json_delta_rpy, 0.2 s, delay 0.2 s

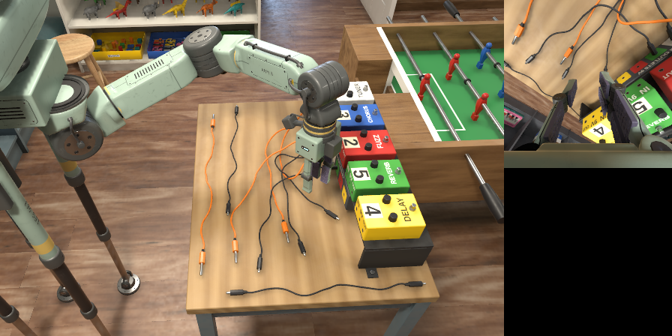R 766 -154 160, 4 -4 -100, 73 68 0, 36. Base. Camera 583 -745 843, 5 68 -73, 100 -8 0

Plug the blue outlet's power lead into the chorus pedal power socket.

{"arm": {"position": {"x": -6.2, "y": -16.8, "z": -34.6}, "rotation": {"roll": -0.1, "pitch": 0.0, "yaw": -12.5}}}
